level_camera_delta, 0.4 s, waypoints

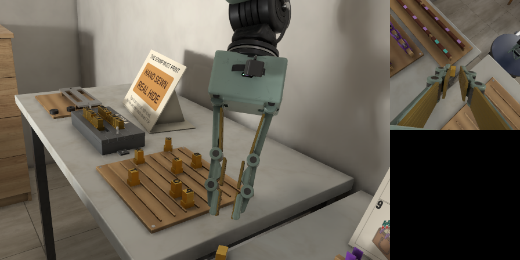R 68 306 476, -14 83 -53, -97 -2 23, 21. Camera 369, 2 36 93, 100 -6 0

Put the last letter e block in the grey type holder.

R503521498497500499500
